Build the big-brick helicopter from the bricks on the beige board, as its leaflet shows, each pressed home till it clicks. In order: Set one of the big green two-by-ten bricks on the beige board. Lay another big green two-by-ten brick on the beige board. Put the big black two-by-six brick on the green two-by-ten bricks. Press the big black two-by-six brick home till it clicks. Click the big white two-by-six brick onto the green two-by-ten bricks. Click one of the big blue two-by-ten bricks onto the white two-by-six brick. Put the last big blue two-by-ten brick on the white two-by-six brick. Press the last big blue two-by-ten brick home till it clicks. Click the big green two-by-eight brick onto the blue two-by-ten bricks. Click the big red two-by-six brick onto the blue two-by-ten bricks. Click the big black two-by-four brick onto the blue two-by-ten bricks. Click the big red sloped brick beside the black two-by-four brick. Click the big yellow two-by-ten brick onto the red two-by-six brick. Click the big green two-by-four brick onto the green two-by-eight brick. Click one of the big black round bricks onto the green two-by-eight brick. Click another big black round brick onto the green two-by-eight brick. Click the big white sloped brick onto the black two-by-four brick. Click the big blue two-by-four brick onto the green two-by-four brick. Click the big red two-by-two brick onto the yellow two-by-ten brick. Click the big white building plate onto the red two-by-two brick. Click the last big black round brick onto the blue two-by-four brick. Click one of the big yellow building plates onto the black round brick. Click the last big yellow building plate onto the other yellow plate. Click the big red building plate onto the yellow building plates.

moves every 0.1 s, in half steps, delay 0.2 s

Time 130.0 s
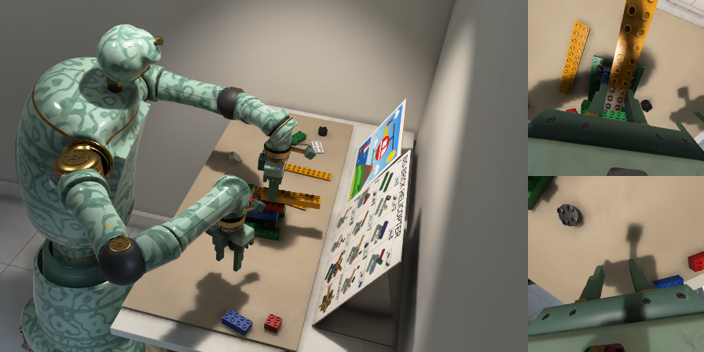C537 R496755498500600500581500441043e447702445 L523742551500600500484500401031e491708612

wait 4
L500504500
L500510500499498502500
L498512499
L498508499
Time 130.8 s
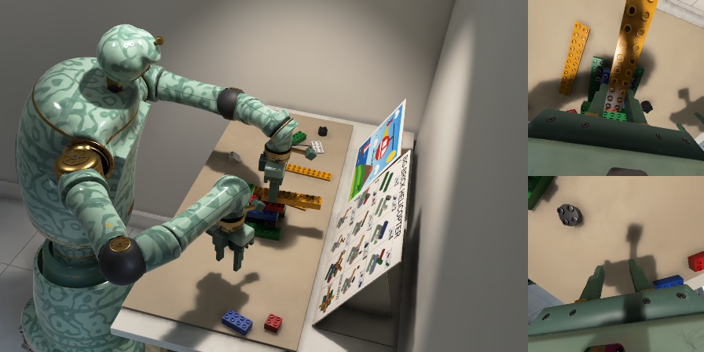C537 R496755498500600500581500441043e447702445 L523744550500600500485500401031e491709612

L499506502
L499504502
L499506502
L498512499
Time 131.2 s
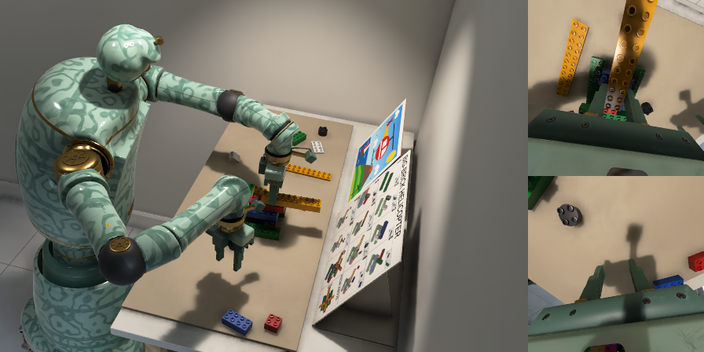C537 R496755498500600500581500441043e447702445 L523745551499600500485500401031e491710612

L498520499
L498526499501500503500
L497524501
hold
